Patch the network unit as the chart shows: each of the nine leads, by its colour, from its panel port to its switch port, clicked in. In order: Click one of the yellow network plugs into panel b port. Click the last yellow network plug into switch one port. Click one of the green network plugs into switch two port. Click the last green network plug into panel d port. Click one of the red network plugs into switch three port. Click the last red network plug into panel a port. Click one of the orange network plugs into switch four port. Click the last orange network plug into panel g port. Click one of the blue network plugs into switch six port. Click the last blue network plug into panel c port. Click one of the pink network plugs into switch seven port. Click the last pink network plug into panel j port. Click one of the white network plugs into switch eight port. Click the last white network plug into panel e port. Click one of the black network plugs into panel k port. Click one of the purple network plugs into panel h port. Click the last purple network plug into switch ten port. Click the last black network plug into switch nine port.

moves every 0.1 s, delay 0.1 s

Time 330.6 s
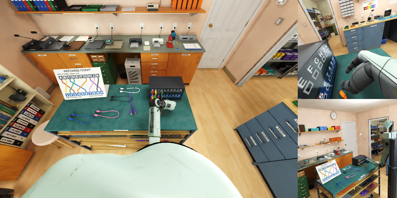C552 R549690391516570570594511467015t520532648i521581651m508552590r487548580e507663272 E530552

R497501506501508503500
R496502506500508502500
R492505506500506502500
R488508507500504502500
R485513506500502501500
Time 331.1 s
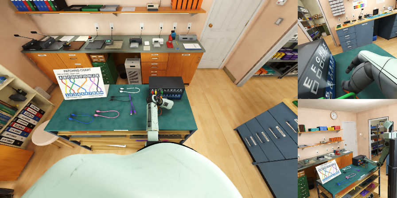C552 R547692394523570568588515455015t520532648i521581651m508552590r487548580e505660281 E530552

R483516504
R485516501
R489513500500500500500i500499499
R494508500t499500500
hold
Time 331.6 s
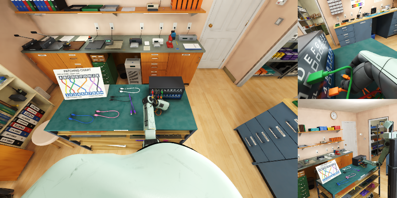C552 R539699396524570567587516453014t522533648i521580650m508552590r487548580e503659283 E530552

Rt496499500i499500500
hold
R499501500499500499500
R499502500497500494500t495499500
R498503501495499490500
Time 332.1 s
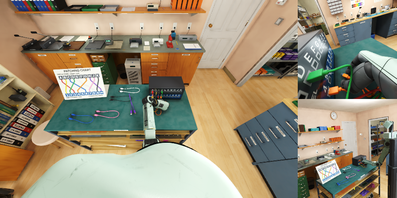C552 R539699396525570567587515453014t521533648i520580650m508552590r487548580e503659284 E530552

R498502501496499493500
R498501500t496498501
Rt496497501
hold
hold
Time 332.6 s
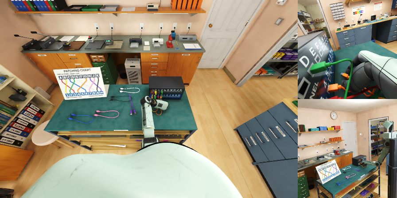C552 R539700396529571564588506453014t519533649i520580650m508552590r487548580e501658286 E530552

hold
Rt499503499
Rt500507499i500496500
hold
Rt500504500i500496500
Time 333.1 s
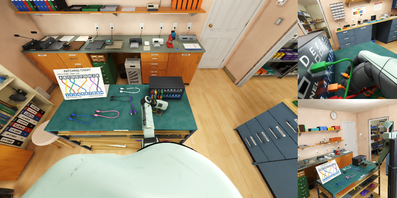C552 R539700396529571564588506453008t520538648i520578650m508552590r487548580e501658286 E530552

Rt500503500i501496500
Rt499503500i500496500
Rt499503500i500496500
Rt499503500i500496500
Rt499500500i500499500
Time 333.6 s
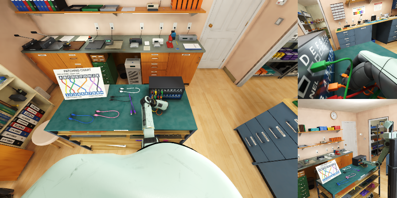C552 R539700396529571564588506453001t520542649i521573650m508552590r487548580e501658285 E530552

Rt500505498i501494498m500500499r500500499
Rt501511497i502489497m500499496r500500496
Rt501513496i502487496
Rm500500496r500500496
Rm500500496r500500497
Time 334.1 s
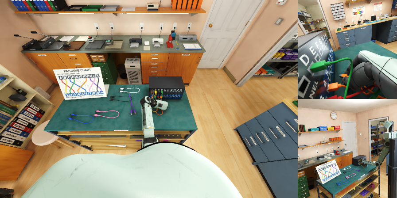C552 R539700396529571564588506453000t520544648i521571650m508552586r487548576e501658285 E530552

Rm500500496r500500497
Rm500500496r500501497
hold
R501500500m500500496r500501497
R506495500
R512489498m500500497r500501497
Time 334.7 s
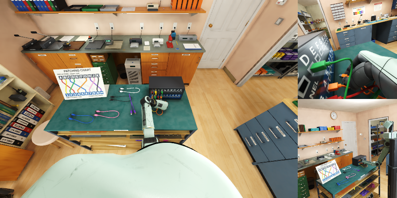C552 R539700396530571564588506453000t520544648i521571650m508552580r487550571e501658285 E530552

R520485495
R525485492m500501498r500501498
R522488493502499504500
R515493495504499509500
R509495497504499511500
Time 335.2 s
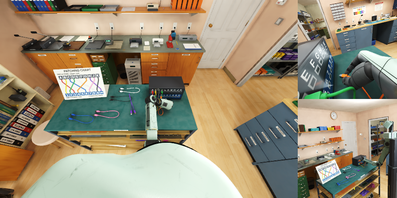C552 R549693393527571565588509454000t519545648i521571650m508553576r486551568e505660282 E530552

R505497498504498512500
R503498498505497512500
R503498498505498512500
R504498498504498512500
R504498498504497512500
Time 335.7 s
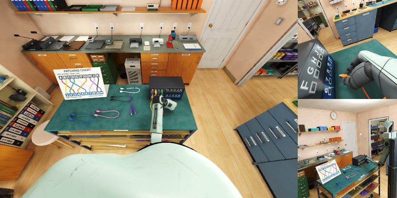C552 R551691392509569572585532459000t519545648i521571650m508553576r486551567e509661277 E530552

R503498498505498512500
R503498499505498512500
R503498499504497512500
R503498498504497512500
R503498498505498512500
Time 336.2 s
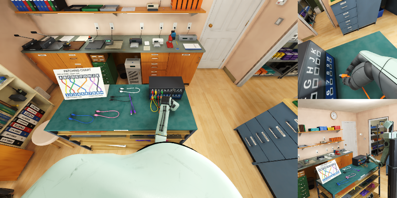C552 R552690392490563577577554466000t519545648i521571650m508553576r486551567e513662275 E530552

R503499499505498512500
R504499498504498512500
R504499498504497512500
R503499498505497512500
R503499498505498512500
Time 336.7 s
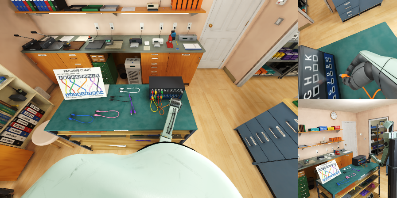C552 R553689391473551582563574475000t519545648i521571650m508553576r486551567e517662272 E530552

R503499499504498512500
R503499499504497512500
R503500499504497512500
R503500499505498513500
R503499499505498513500
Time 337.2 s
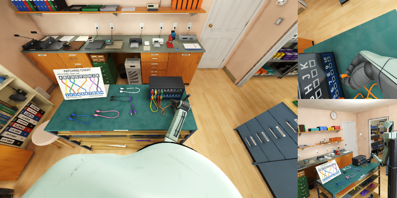C552 R554688391459536584545588484000t519545648i521571650m508553576r486551567e521662271 E530552

R502499498504498512500
R502499499504497511500
R502500499505497512500
R503500499505498512500
R503500499504498512500
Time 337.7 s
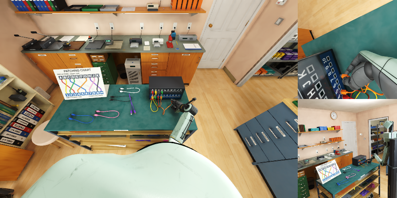C552 R555687390449517584523597494000t519545648i521571650m508553576r486551567e525661271 E530552

R502499499504497512500
R502499499505498512500
R501494502505498511500
R499488505504498510500
R497480509
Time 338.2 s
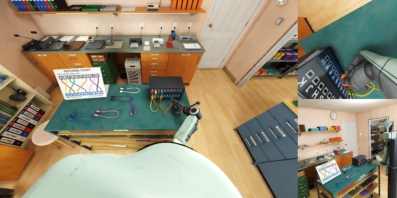C552 R555685390444497583500600503000t519545648i521571650m508553576r486551567e530660273 E530552

R495476512
R495477511
R496484508500500501500
R499491505
hold
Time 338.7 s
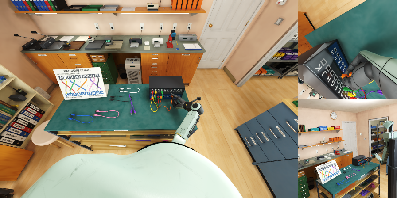C552 R553674395444493582495600505000t519545648i521571650m508553576r486551567e532658277 E530552

R500500500
hold
hold
hold
R500499502499500499500t502517494i503483493m500501500r500501500
R499498505497501498500t502518494i503481493
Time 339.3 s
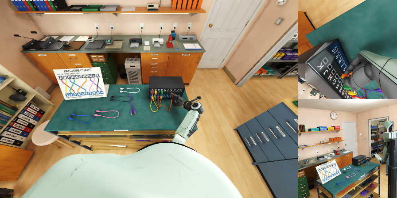C552 R553673396443493582495600505000t519545648i521571650m508553576r486551567e532658277 E530552

R499498505497501498500
R499498504497501498500t503518493
R500499504
R500499505
R500500505
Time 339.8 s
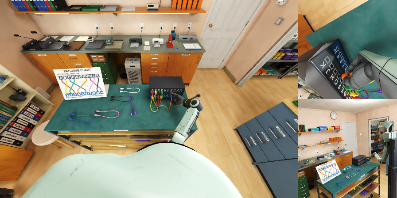C552 R553672398445499583498600500000t518546648i521571650m508554576r486552567e532657279 E530552

R500500504
R500500503
R500499503
R499499503
R499499504
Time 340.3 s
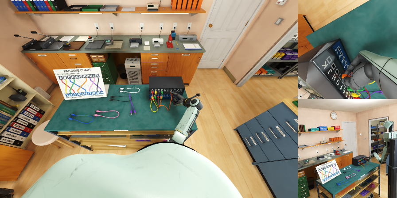C552 R553672400445499583498600500000t518546647i521571650m508554576r486552567e533656281 E530552

hold
hold
hold
R499499505
R499499506
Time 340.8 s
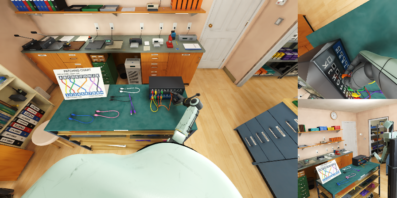C552 R553672401445499583498600500000t518546647i521571650m508554576r486552567e533656281 E530552

hold
hold
hold
R499498505498500500500t504521493i504476491
R498497508495500500500t505528488i506469486
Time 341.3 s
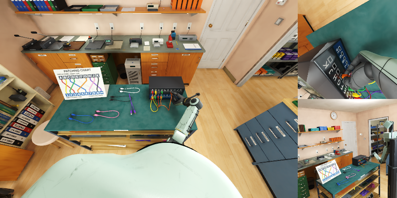C552 R553672401445499583498600499000t518546647i521571650m508554576r486552567e533656282 E530552

R497497509494502500500t505530487i506468485
R497497510494504499500
R498498510494501499500
R499499511494496500500
R502499512495492501500
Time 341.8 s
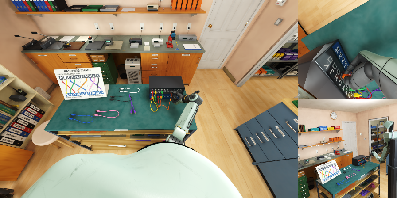C552 R553672403446509583498599487000t517548647i522571650m508554576r486552567e534654287 E530552

R503498511495491501500
R499497510497498500500
R495497508499507498500
R492499507500511497500
R492500507501510498500
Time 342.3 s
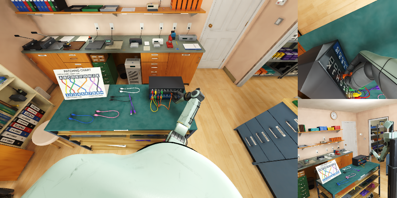C552 R553671403444515582498598480000t515550646i522572650m508554576r486552567e537650291 E530552

R496500508501502499500
R500500509501493501500
R503500509501489502500
R503499509501491502500
R499500507501499500500
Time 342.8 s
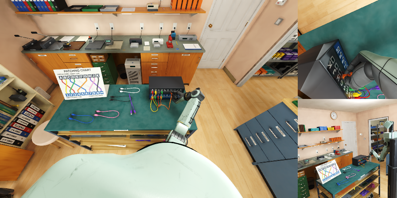C552 R553671404440514579497598481000t516549646i522572650m508554576r486552567e537650292 E530552

R495500505501507498500
R492499505500510497500
R492499505500509498500
R497500506501502500500
R500500507501494501500
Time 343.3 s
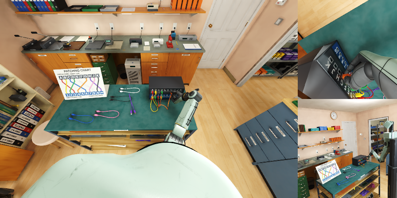C552 R552671404449516585498598481000t516549646i522572650m508554576r486552567e534652289 E530552

R500500507501494501500
R499500506
hold
hold
hold
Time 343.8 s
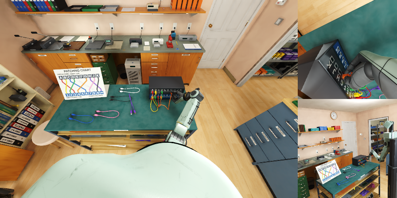C552 R553671404444515581498598481000t516549646i522572650m508554576r486552567e536650291 E530552

hold
R498500506
R498500507
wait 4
R498501504504500500500
R499501501507500500500
R499502498508501500500
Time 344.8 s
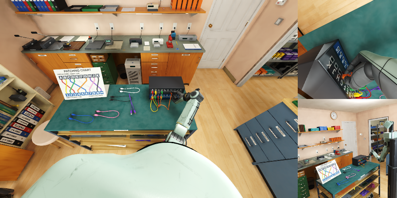C552 R553672404444512582497599484000t516549646i522572650m508554576r486552567e536651290 E530552

R499502496508501499500
R499500497
hold
hold
hold
hold
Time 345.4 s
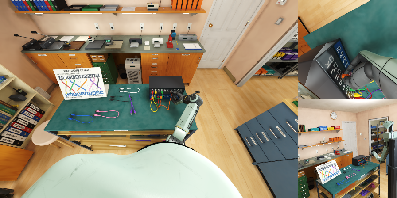C552 R553672402445506583498600492000t518548647i522572650m508554576r486552567e534654285 E530552

Rt505526489i504469486m500500501r500499501
Rt504511495i502483493m500501504r500498505
Rt502495501i499498499m500500507r500499506
Rt501489502i499504500m500498510r500497509
Rt501489502i498505500m500498509r500498508
Ri498504500m500499505
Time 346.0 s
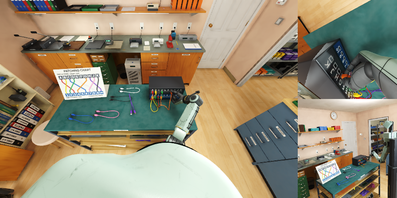C552 R553672402445505583498600492004t519540648i522574650m508553585r487549576e534654285 E530552

R500500499t500498500m500500503
Ri499500500
Ri500499500
hold
R502500497
R505500493
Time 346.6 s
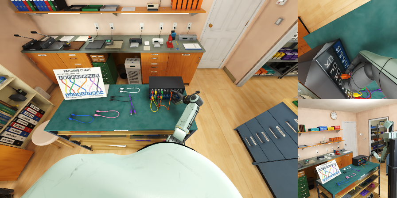C552 R553672402445505583498600492009t519536649i521576650m508552590r487548580e534654285 E530552

R509499487
R512499483
R512499481
R512499481
R511499483501499500500
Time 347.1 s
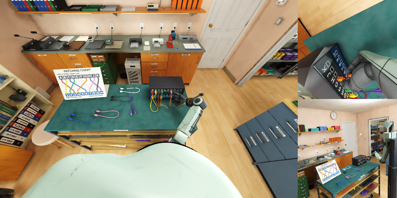C552 R558671394445505583498600492009t519536649i521576650m508552590r487548580e535655281 E530552

R509499487
R506500492
hold
hold
hold
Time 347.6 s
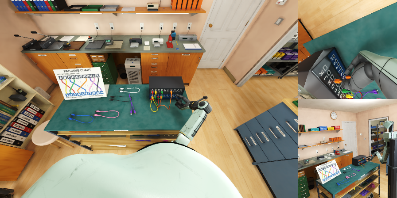C552 R562671388444505583498600493009t519536649i521576650m508552590r487548580e536656278 E530552

hold
R496492500501499499500
R490484500502498498500
R482478500503496496500
R476474500504495494500
R467473499506493493500
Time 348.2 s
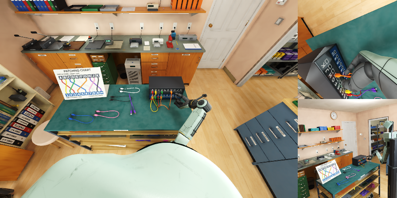C552 R557665388442505581502600496009t519536649i521576650m508552590r487548580e534657278 E530552

R459474499507492492500
R454479498507491491500
R451485497507490491500
R449492496507490491500
R448497496507491491500
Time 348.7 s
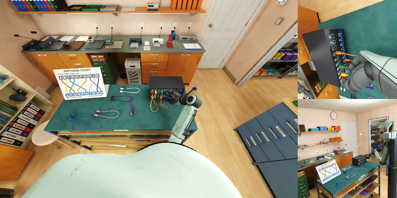C552 R534653387431506572518598509009t519536649i521576650m508552590r487548580e525660275 E530552

R448501496507491491500
R448503495506491492500
R448505495506491492500
R448506495506492492500
R449507495506492492500
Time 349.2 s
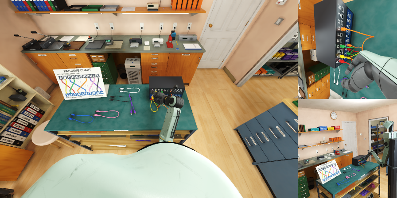C552 R505653384421511560532591525009t519536649i521576650m508552590r487548580e514664268 E530552

R449508494506491492500
R449508493506491492500
R449509493506492492500
R449510493506492491500
R449510492506491491500
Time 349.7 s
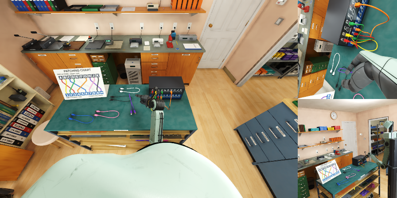C552 R475658380415518549541582541009t519536649i521576650m508552590r487548580e506666261 E530552

R449510491506491492500
R449511491507491492500
R450511491507492491500
R450511491506492491500
R449510491506491492500
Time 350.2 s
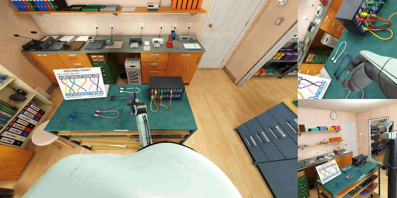C552 R447664375412528538546568557009t519536649i521576650m508552590r487548580e502666257 E530552

R449510491507491492500
R450511490507491492500
R450510490506491492500
R449509490506492492500
R449510490507492492500
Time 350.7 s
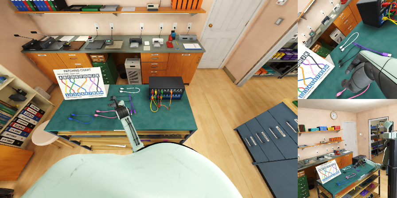C552 R418671369412539527545552573009t519536649i521576650m508552590r487548580e496665259 E530552

R449510489507492491500
R449509489507492492500
R449509488507491492500
R450510488507491492500
R450510488507492492500
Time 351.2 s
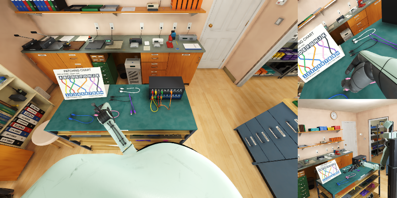C552 R389677363415550519539534586009t519536649i521576650m508552590r487548580e485663264 E530552

R449510487507492491500
R449509487507492491500
R449509487507492492500
R451509487507492492500
R453508487507492492500
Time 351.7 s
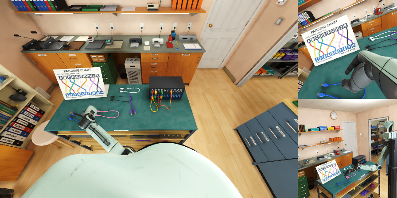C552 R361683355422561514529516595009t519536649i521576650m508552590r487548580e469657268 E530552

R458507488506493492500
R465505489505494494500
R474503492504496495500
R483502495503497497500
R492501498
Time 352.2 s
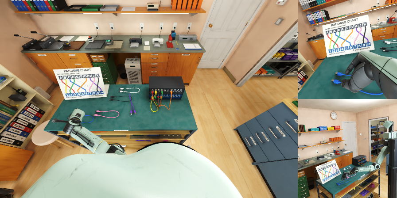C552 R340687349429570512518502598009t519536649i521576650m508552590r487548580e454648271 E530552

R498501500
R500500500500500500500
hold
R500500501t500499500i500502500
R496504503
R491509505
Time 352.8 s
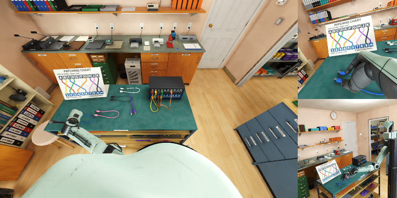C552 R337687348430570511516500599009t519536649i521576650m508552590r487548580e452647271 E530552

R486514507500501499500t500499500
R483517508
R484516507
R488516505
R491515503500501500500
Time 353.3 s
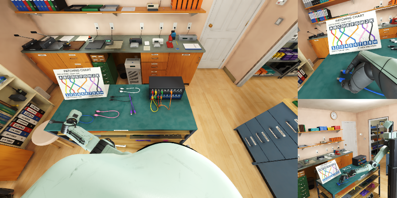C552 R330695352430571512517500599011t519535649i521577650m508553590r487548580e442638276 E530552

R493513502
R495509500
R498504499
hold
hold
